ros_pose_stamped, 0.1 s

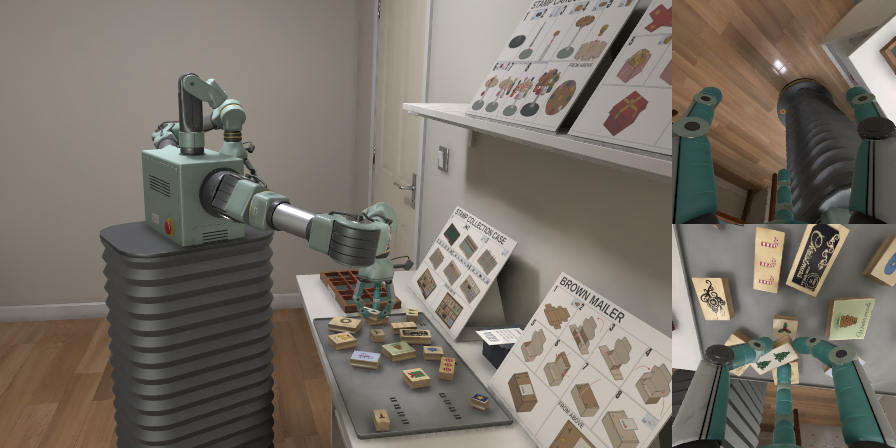R 332 -394 907, -1 0 -100, -71 -70 1, 27, tips 0 -23 146, 18 10 146, -18 11 146. L 303 330 1114, 0 0 -100, 76 -65 0, 142, tips 0 82 147, 71 -41 147, -71 -41 147. Base. Camera -599 -1502 1507, 57 78 -25, 81 -58 2
right_pose: {position: {x: 0.3319, y: -0.3938, z: 0.9072}, orientation: {x: 0.923, y: -0.386, z: -0.002, w: 0.002}}
right_gripper: {position: 0.0270}
right_thumb: {thumb_x: 0.0000, thumb_y: -0.0227, thumb_z: 0.1464}
right_index: {index_x: 0.0179, index_y: 0.0097, index_z: 0.1465}
right_middle: {middle_x: -0.0185, middle_y: 0.0108, middle_z: 0.1465}
left_pose: {position: {x: 0.3032, y: 0.3297, z: 1.1142}, orientation: {x: 0.907, y: 0.420, z: 0.000, w: 0.002}}
left_gripper: {position: 0.1421}
left_thumb: {thumb_x: 0.0000, thumb_y: 0.0820, thumb_z: 0.1466}
left_index: {index_x: 0.0711, index_y: -0.0410, index_z: 0.1465}
left_middle: {middle_x: -0.0711, middle_y: -0.0410, middle_z: 0.1465}
base: {forward: 0.0000, left: 0.0000, turn_left: 0.000}

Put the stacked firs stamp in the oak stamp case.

right_pose: {position: {x: 0.3864, y: -0.3228, z: 0.9079}, orientation: {x: 0.959, y: -0.283, z: 0.000, w: -0.001}}
right_gripper: {position: 0.0117}
right_thumb: {thumb_x: 0.0000, thumb_y: -0.0192, thumb_z: 0.1452}
right_index: {index_x: 0.0154, index_y: 0.0081, index_z: 0.1454}
right_middle: {middle_x: -0.0155, middle_y: 0.0058, middle_z: 0.1445}
left_pose: {position: {x: 0.3036, y: 0.3297, z: 1.1140}, orientation: {x: 0.907, y: 0.420, z: 0.000, w: 0.002}}
base: {forward: 0.0000, left: 0.0001, turn_left: 0.000}
